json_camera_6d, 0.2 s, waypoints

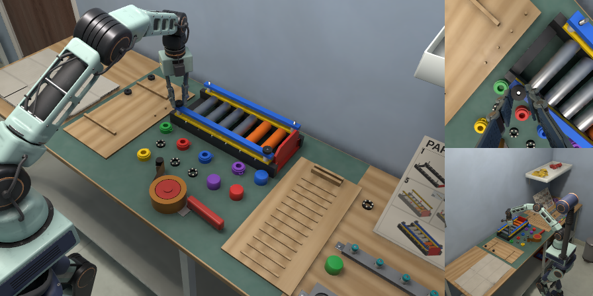R -149 -163 1308, -2 71 70, 94 -22 25, 27. Base. Camera 924, 2 -71 -70
{"arm": {"position": [-0.149, -0.163, 1.308], "rotation": [-0.331, -0.668, 0.667, 0.944, -0.217, 0.251], "gripper": 0.027}, "base": [0.000, 0.000, 0.000]}

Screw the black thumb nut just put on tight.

{"arm": {"position": [-0.150, -0.165, 1.308], "rotation": [0.180, -0.689, 0.702, 0.983, 0.144, -0.110], "gripper": 0.040}, "base": [0.000, 0.000, 0.000]}
